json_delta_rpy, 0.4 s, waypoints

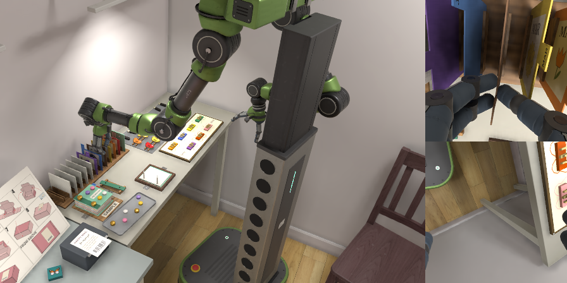R 190 -221 129, 41 0 -91, 91 0 41, 126, tips 0 -75 146, 12 74 147, -12 74 147. L 569 318 98, -2 10 -99, 23 -97 -10, 0, tips 0 9 146, 12 -7 147, -12 -8 147. Base. Camera -586 1140 1179, 47 -66 -59, -78 -62 8

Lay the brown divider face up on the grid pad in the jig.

{"right": {"position": {"x": 0.2, "y": 0.1, "z": 0.0}, "index": {"index_x": 0.0, "index_y": -0.1, "index_z": 0.0}, "middle": {"middle_x": 0.0, "middle_y": -0.1, "middle_z": 0.0}}, "left": {"position": {"x": -13.5, "y": -7.7, "z": 45.1}, "rotation": {"roll": 3.4, "pitch": 1.3, "yaw": 0.0}, "thumb": {"thumb_x": 0.0, "thumb_y": -8.1, "thumb_z": -4.2}, "index": {"index_x": 0.0, "index_y": 6.9, "index_z": -3.2}, "middle": {"middle_x": 0.0, "middle_y": 5.9, "middle_z": -3.1}}}
